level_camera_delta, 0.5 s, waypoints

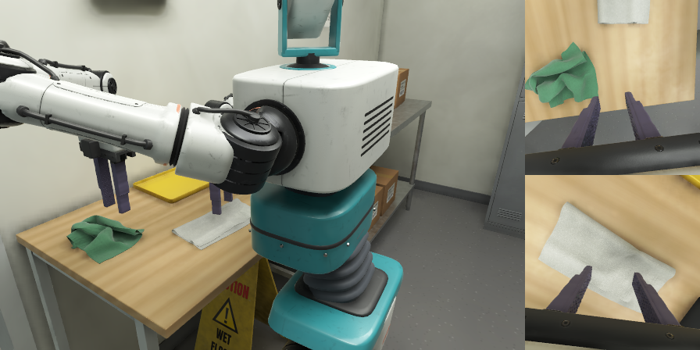R -116 478 945, 0 100 1, 30 0 95, 71. L -330 378 749, 0 100 0, 82 0 -57, 44. Base. Camera 536, 0 38 92, 100 1 0

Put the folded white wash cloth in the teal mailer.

R493495493500542500500 L500500500 B500500500
